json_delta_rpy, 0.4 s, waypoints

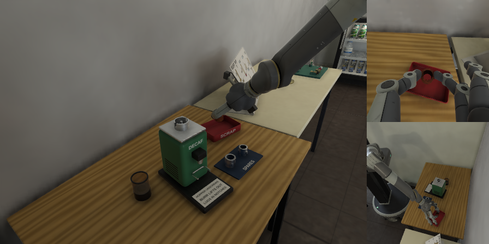R 633 -507 94, 65 -28 -70, -35 -93 4, 27, tips 0 -27 175, 30 95 176, 0 23 177, -30 96 176. Camera 420 292 544, 36 -78 -51, -92 -39 -6

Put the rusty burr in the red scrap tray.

{"arm": {"position": {"x": -1.0, "y": -6.3, "z": -10.8}, "rotation": {"roll": -0.2, "pitch": -0.1, "yaw": -0.2}, "grip": 0.08, "thumb": {"thumb_x": 0.0, "thumb_y": 27.6, "thumb_z": -11.8}, "index": {"index_x": 0.0, "index_y": -0.1, "index_z": 0.1}, "middle": {"middle_x": 0.0, "middle_y": -40.0, "middle_z": -20.0}, "ring": {"ring_x": 0.0, "ring_y": -0.3, "ring_z": 0.2}}}
